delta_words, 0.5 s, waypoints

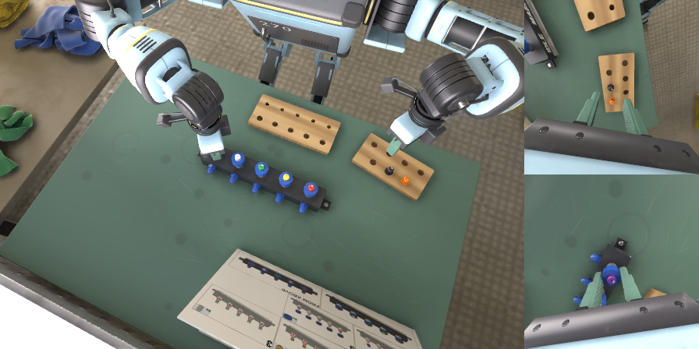R -123 705 345, 0 100 0, -24 0 97, 30. L 294 639 322, 1 100 0, 82 -1 57, 41. Base. Camera 1628, -1 93 37, 100 1 0

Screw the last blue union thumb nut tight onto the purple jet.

R right 0 cw 60 close 9 L right 0 tipaway 0 B499500500
